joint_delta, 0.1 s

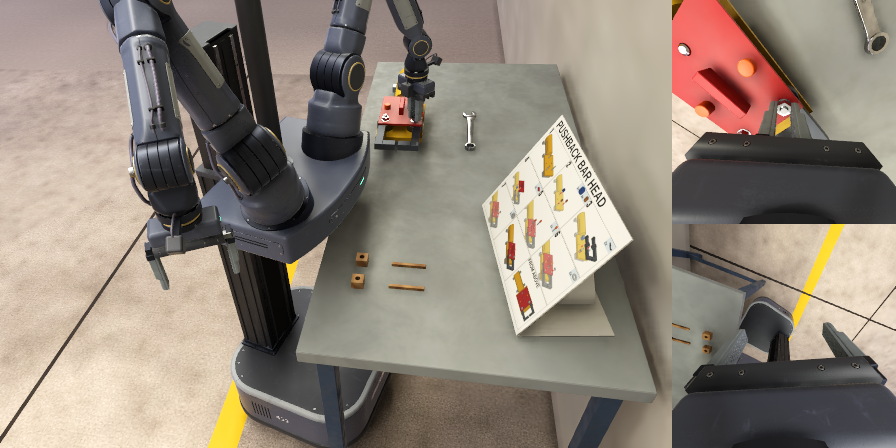R joints 26 -27 -35 126 -29 61 0, 97 -450 1075, 0 0 -100, -76 -65 0, 110. L joints 78 15 17 128 -35 23 29, 183 458 910, 0 0 -100, 88 -48 0, 18. Torso joints 591. Base. Camera 613 -903 1712, -36 67 -65, 90 42 -7

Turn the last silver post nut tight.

R500499501499500502500500 L571506584502439513294482 B500500500
